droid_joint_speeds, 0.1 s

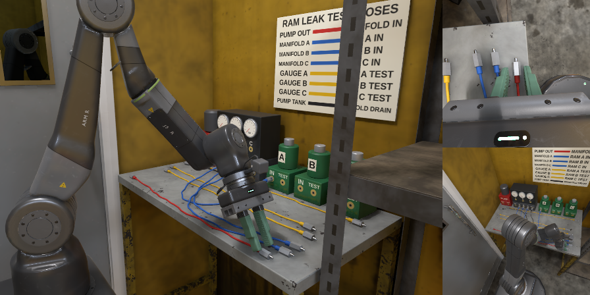R joints 18 27 113 -50 40 110, 413 -273 28, 2 -53 -85, -100 -3 0, 25. Torso joints 325. Base. Camera -31 -711 376, 59 77 -23, 79 -61 0

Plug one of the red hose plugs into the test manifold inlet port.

[0.07, 0.06, 0.01, -0.09, -0.07, 0.04, 0.78, 0.000, 0.000, 0.000, 0.00]
